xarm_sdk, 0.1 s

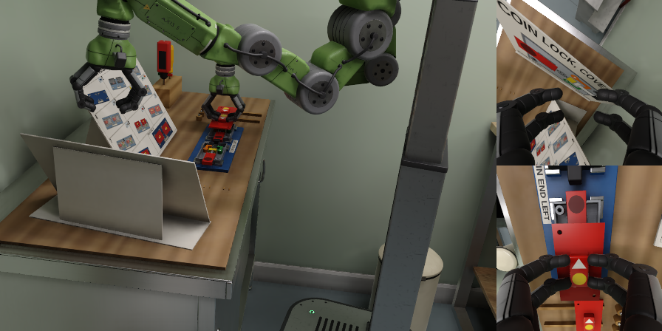R 493 -50 56, 0 -1 -100, 98 20 0, 21, tips 18 -19 129, 18 19 129, -18 18 129, -18 -19 129. L 522 559 265, 11 9 -99, 75 65 14, 45, tips 18 31 131, 18 -30 131, -18 -30 131, -18 29 130. Base. Camera -54 1448 621, 27 -87 -41, -95 -32 6
right.set_servo_cartesian([492.9, -50.0, 56.0, -179.9, 0.4, 101.5])
right.set_gripper_position(144)
right.move_thumb(18.4, -18.7, 129.2)
right.move_index(18.4, 18.7, 129.0)
right.move_middle(-18.4, 18.5, 129.2)
right.move_ring(-18.4, -19.0, 128.9)
left.set_servo_cartesian([522.1, 559.0, 264.7, 172.0, 0.2, 131.0])
left.set_gripper_position(302)
left.move_thumb(18.4, 30.6, 131.1)
left.move_index(18.4, -30.2, 130.6)
left.move_middle(-18.4, -29.6, 130.7)
left.move_ring(-18.4, 29.5, 130.4)
base.move(0.0, 0.0, 0.0)

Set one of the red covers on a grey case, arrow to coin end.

right.set_servo_cartesian([493.2, -49.0, 53.3, -180.1, 0.1, 101.5])
right.set_gripper_position(43)
right.move_thumb(18.4, -14.5, 127.3)
right.move_index(18.4, 12.2, 126.2)
right.move_middle(-18.4, 11.7, 126.8)
right.move_ring(-18.4, -12.6, 126.0)
left.set_servo_cartesian([522.0, 558.8, 264.5, 172.0, 0.2, 131.0])
left.set_gripper_position(301)
left.move_thumb(18.4, 30.0, 131.1)
left.move_index(18.4, -30.0, 130.6)
left.move_middle(-18.4, -29.1, 129.9)
left.move_ring(-18.4, 29.1, 130.4)
base.move(-0.1, -0.1, 0.0)
